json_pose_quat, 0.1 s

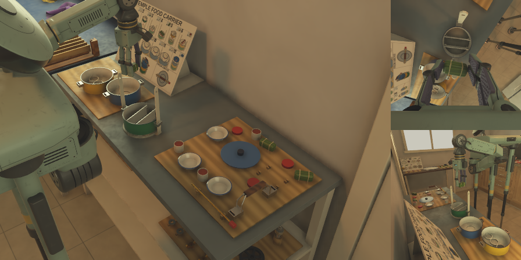R 587 334 1033, 0 -1 -100, -89 -45 0, 55. Base. Camera 36 -776 1742, 46 63 -63, 80 -59 0
{"arm": {"position": [0.587, 0.334, 1.033], "rotation": [0.005, 0.851, -0.525, 0.004], "gripper": 0.055}, "base": [0.000, 0.000, 0.000]}

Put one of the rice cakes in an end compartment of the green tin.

{"arm": {"position": [0.583, 0.343, 1.022], "rotation": [0.000, 0.867, -0.498, 0.001], "gripper": 0.054}}
